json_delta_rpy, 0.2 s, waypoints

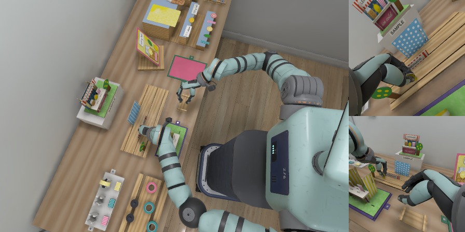R 419 -241 965, 10 63 -77, 99 -15 0, 15, tips 13 25 104, 18 54 105, 4 53 105. L 565 -91 876, -7 -8 -99, -99 15 6, 0, tips 13 -33 104, 18 -44 105, 3 -47 105. Base. Camera 415 85 1809, 4 -28 -96, -99 -15 0

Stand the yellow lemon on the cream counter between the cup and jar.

{"right": {"position": {"x": 0.1, "y": 0.0, "z": 0.0}, "rotation": {"roll": -0.1, "pitch": 0.0, "yaw": 0.0}, "grip": 0.20, "thumb": {"thumb_x": -0.1, "thumb_y": 0.0, "thumb_z": 0.0}, "index": {"index_x": 0.0, "index_y": 0.1, "index_z": 0.0}, "middle": {"middle_x": 0.0, "middle_y": -0.3, "middle_z": 0.5}}, "left": {"position": {"x": 0.1, "y": 0.2, "z": -0.1}, "thumb": {"thumb_x": 0.9, "thumb_y": -4.5, "thumb_z": -1.1}, "index": {"index_x": -0.5, "index_y": 3.4, "index_z": -0.4}, "middle": {"middle_x": 0.0, "middle_y": 0.9, "middle_z": -0.5}}, "base": {"forward": -0.1, "left": -0.1, "turn_left": 0.0}}
